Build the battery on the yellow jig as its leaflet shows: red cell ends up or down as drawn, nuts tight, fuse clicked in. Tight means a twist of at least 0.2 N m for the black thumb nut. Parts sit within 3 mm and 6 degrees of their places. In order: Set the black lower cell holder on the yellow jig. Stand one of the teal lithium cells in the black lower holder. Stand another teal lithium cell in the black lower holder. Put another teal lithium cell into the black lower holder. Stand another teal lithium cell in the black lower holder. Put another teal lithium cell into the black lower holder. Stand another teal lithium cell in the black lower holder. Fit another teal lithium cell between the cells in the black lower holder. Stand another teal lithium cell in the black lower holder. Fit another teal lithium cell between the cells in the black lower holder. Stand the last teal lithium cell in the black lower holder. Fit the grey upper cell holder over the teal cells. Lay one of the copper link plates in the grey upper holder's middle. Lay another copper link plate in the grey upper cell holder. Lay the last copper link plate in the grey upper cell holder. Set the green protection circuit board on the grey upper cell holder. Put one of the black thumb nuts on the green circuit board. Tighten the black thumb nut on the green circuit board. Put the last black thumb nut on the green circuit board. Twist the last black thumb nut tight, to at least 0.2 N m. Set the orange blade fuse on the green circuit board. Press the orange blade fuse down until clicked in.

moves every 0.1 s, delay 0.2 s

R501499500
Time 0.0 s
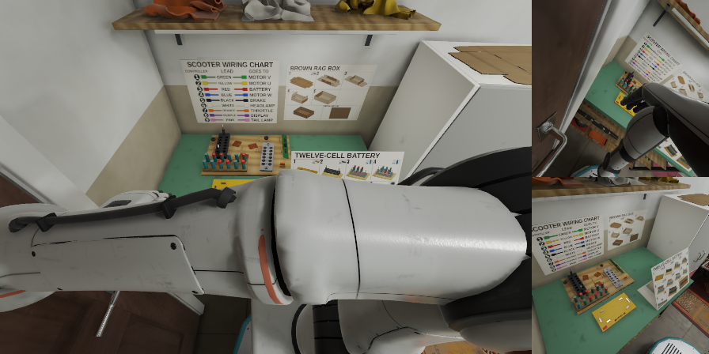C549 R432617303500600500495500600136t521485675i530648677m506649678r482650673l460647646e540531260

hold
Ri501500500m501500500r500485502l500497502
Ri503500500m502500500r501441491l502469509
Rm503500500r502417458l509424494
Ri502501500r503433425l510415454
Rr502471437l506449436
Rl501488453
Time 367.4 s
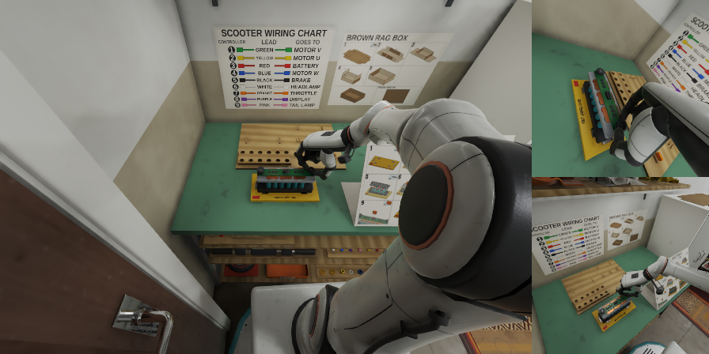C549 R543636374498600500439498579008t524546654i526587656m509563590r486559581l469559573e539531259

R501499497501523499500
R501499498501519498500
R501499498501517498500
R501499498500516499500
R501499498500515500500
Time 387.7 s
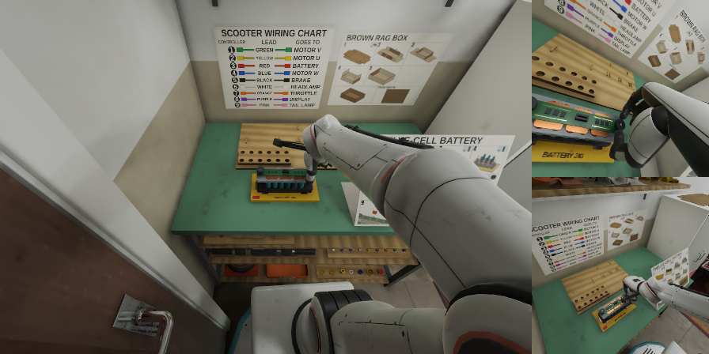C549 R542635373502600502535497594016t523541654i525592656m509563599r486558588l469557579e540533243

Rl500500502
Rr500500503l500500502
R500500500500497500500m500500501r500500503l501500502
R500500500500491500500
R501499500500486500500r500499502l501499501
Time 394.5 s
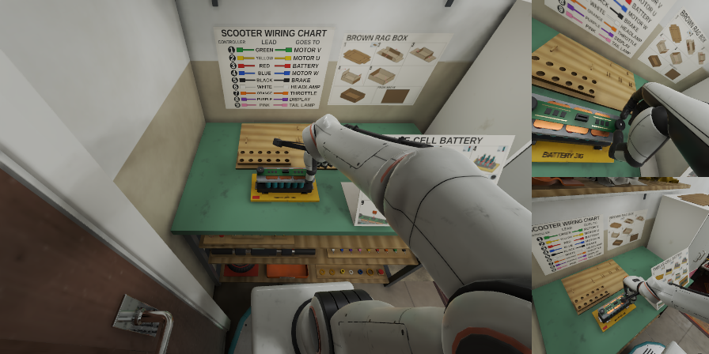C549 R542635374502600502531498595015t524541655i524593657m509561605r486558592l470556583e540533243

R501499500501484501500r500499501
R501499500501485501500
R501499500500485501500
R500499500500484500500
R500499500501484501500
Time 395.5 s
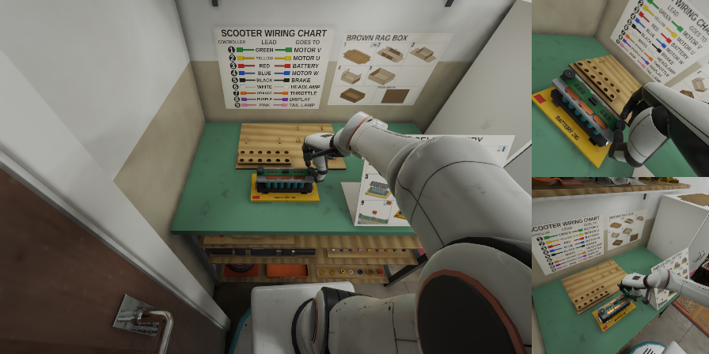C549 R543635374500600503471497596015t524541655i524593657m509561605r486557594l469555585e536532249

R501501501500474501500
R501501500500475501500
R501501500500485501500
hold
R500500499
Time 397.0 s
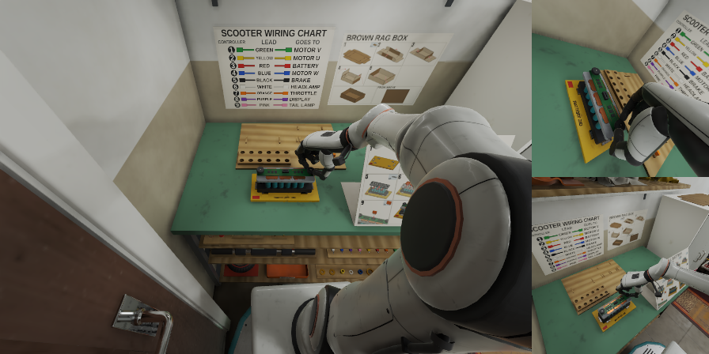C549 R543636374499600503436497577007t524546654i525587655m509561602r486557591l470556582e539531261

R500499499500511500500t502518493i503484493m500500495r500500496l501501497
R500500499500520500500i503483492m500500496r500500496l501501497
R500500499500523499500t503518492m500500496r500501496l500501497
R500500499500524499500t505518492m500500496r500501496l500501497
R500501499500522499500i503483492m500500496r499501496l500501497
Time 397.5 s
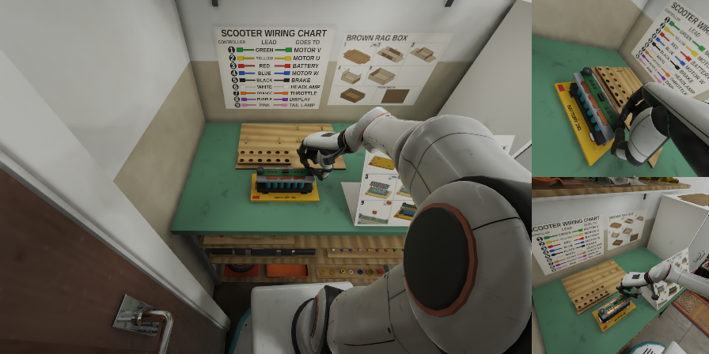C549 R543635374499600502457498590006t521547654i525587656m509561595r486557585l470558577e537531254

R500501498500520499500m500501497r499501496l500501497
R500501498500518499500
R500501499500517500500t508518491m500502498r500502498l500501498
R501502499500517500500
R501502499500517499500
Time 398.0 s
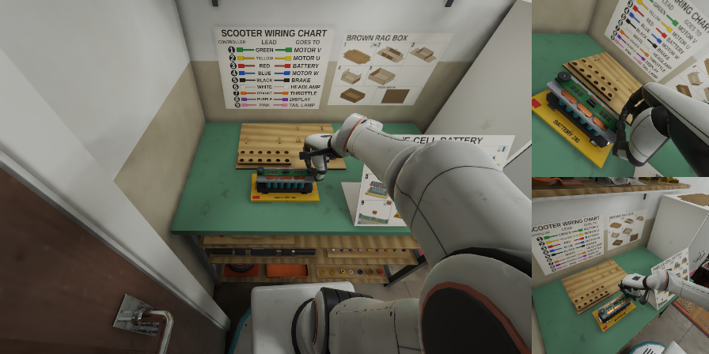C549 R542635374500600503491497600007t519547654i526586656m509563590r486559580l469559573e537532245

R501501499500517499500t510519491i502484492r499502499
R501501499499517499500
R501502499499517499500
R502501499499518499500
R502501499500516500500
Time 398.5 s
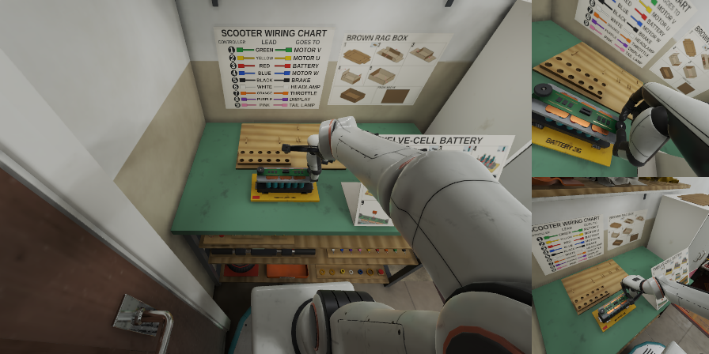C549 R542635374501600502521497598007t519547654i526587656m509564589r485561579l469560572e539533243

hold
R502501499500504499500t511519491i502484492
R502501499499502499500
hold
hold
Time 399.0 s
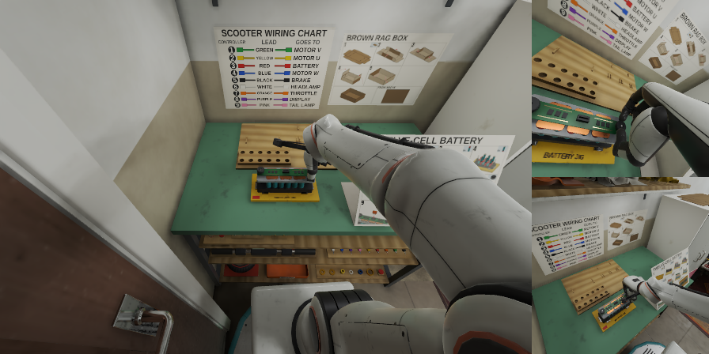C549 R542635374502600503534497594007t519547654i526587656m509564589r485561579l469560572e540533244

Rt507512495i501490496
Rt501502499i500498499
Rt500499500i500501500
Rt500498500i500502500
Rt500497500i500503500
Rt500497500i500503500
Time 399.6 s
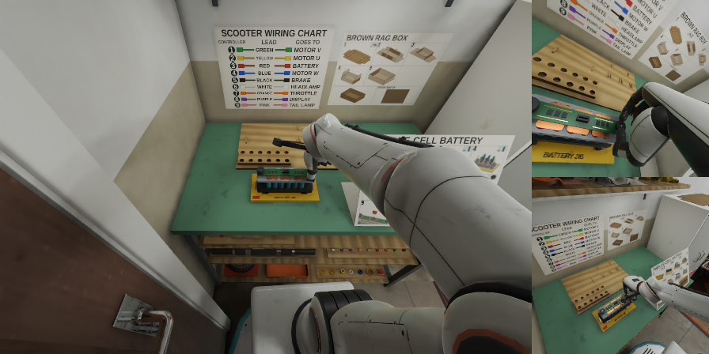C549 R542635374502600502534497594008t519546654i525587656m509564589r485561579l469560572e540533244

Rt500496500i500504500
Rt501497500i499502500m500499505r500498503l501498503
Rt503498500i499501500m500498510r500498505l500498505
Rt504499501m500498510r501496506l500497508
Rm500500509r501498508l500499505
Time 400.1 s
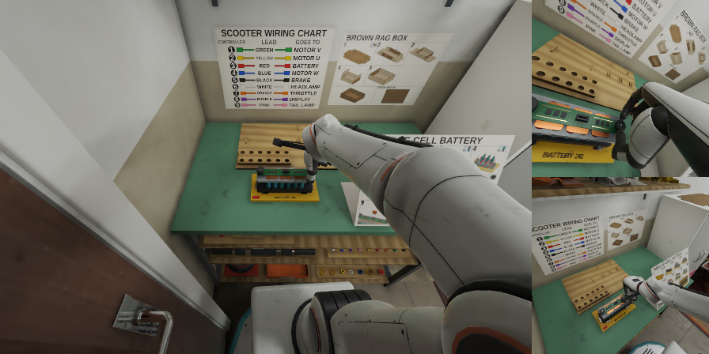C549 R542635374502600502535498594015t520541654i525592656m509563592r486560581l469558574e540533244

Rt502500500m500500506r500499505l500500504
Rr500500503l501500502
Rm500500502r500500503l501500502
Rt501500500r500500503l501500502
R501497500t501499500i500501500r500500503l500500502
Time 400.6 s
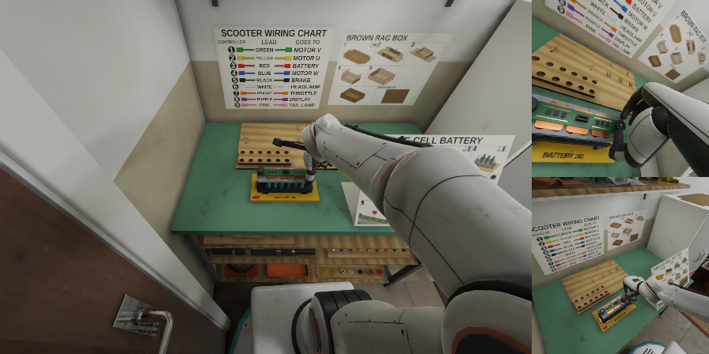C549 R542635374502600502535498594015t524540654i524592656m509561604r486557590l469557581e540533244

R501490500l500499502
R502483502500502500500
R507480507500507500500l501499501
R513485515500514500500
R519496523499521501500
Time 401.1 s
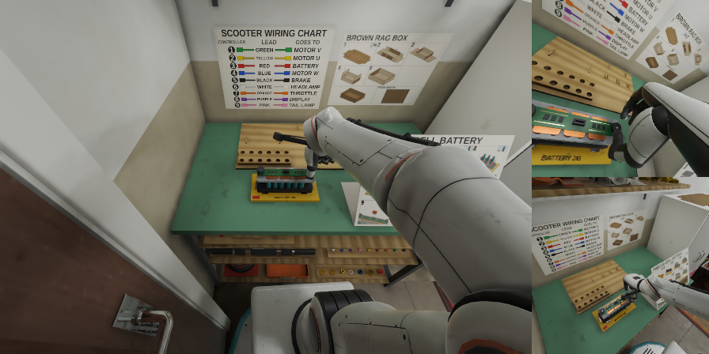C549 R544629375502600502539497592016t524540654i524593656m509561605r486557593l469556584e540533243

R524507529499526501500
R526514532499528500500
R526516533500529499500
R527518533500529498500
R527518532500529498500
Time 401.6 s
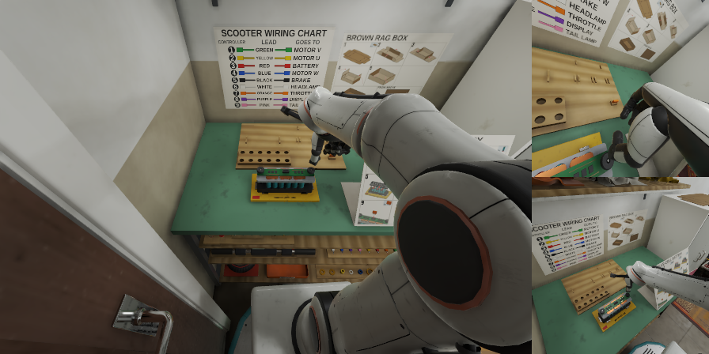C549 R556632390499600500577500564017t524539654i524593656m509561605r486557593l470555584e539531268

R527519532500529499500
R526519532500529499500
R525520531499527499500
R521518526500523499500
R515515517500516499500
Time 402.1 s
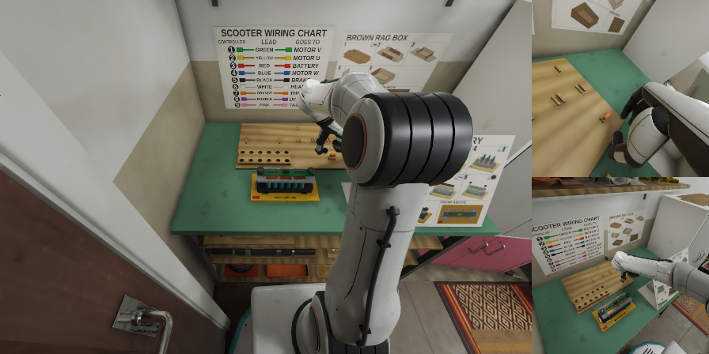C549 R570642407499600499599501516017t524539654i524593656m509561605r486557593l470555584e539541300

R509509509500510499500
R504504504
hold
R500499499
hold
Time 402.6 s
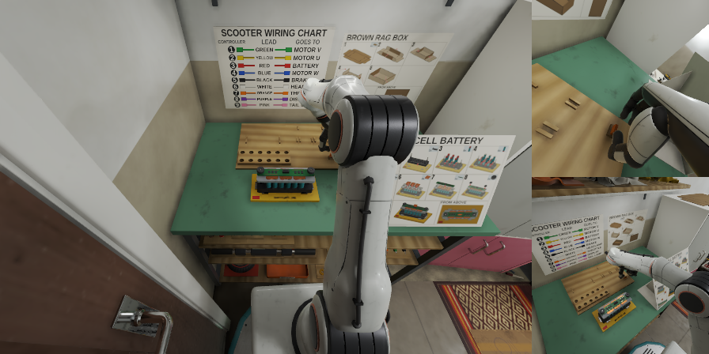C549 R575647412500600498600500498017t524539654i524593656m509561605r486557593l470555584e540547311

R500500499
R500502499
R499504498501499500500
R498507498
R498509498
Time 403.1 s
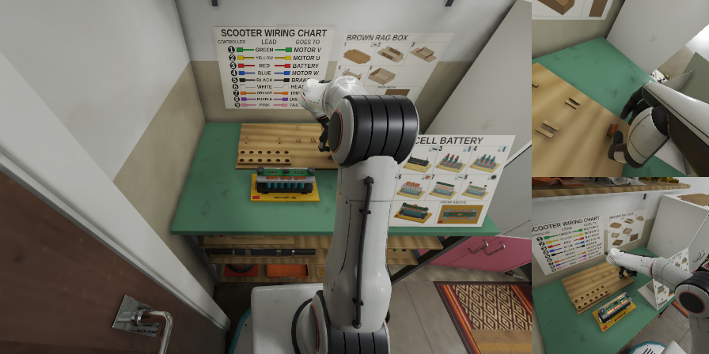C549 R574648412500600499600500500017t524539654i524593656m509561605r486557593l470555584e540547311

R499509499
R500507499
R501505499
R501503499
hold
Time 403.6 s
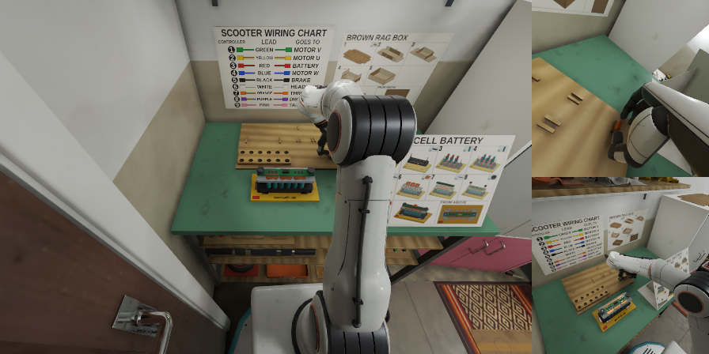C549 R574653412500600499600500500017t524539654i524593656m509561605r486557593l470555584e539548312

hold
Rt500502500i500499500
Rt500505500i500495500
hold
Ri501495500
Rt500502500i501495500
Ri501495500
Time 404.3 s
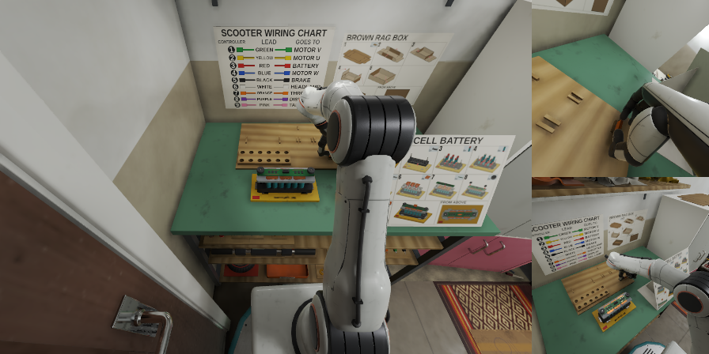C549 R574653412500600499600500500010t524544654i525589656m509561605r486557593l470555584e539548312

Rt500498500i500499499
Rt500501499i500498498m500500498r500500498l500500498
Rt501505498i501495497m500500495r500500496l501500496
Rt501507498r500500496l501501496
Rt501508498i501494498m500500495r500500496l501501496
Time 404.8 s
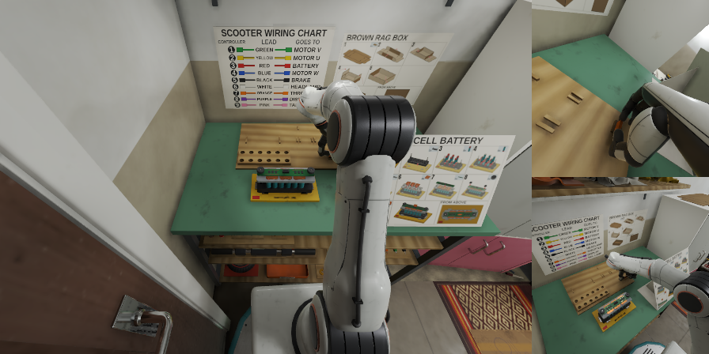C549 R574653412500600499600500500009t524544654i525586656m509561603r486557592l470556583e539548312

R500498499m500500496r500500496l501501496
R500496499i500493498m500500496r499500496
R499490499501498500500m500500496r499501496l500501497
R498485498501497500500i501493497m500500496r500501496l500501497
R495482495500492500500m500500496r500501496l500501497
